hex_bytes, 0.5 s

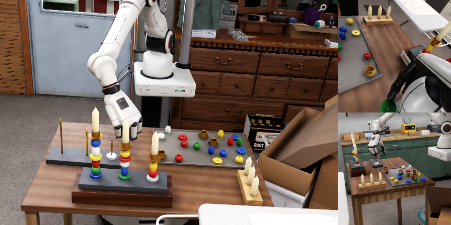R -87 765 1303, 3 95 30, 64 21 -74, 28, tips 18 12 177, 28 60 166, 9 61 105, -14 57 94, -30 56 84. Camera 874, 4 45 89, 100 -8 0

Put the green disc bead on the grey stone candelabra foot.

32D63053C788877A2DE6E800800800800800800800800800800800800800800800
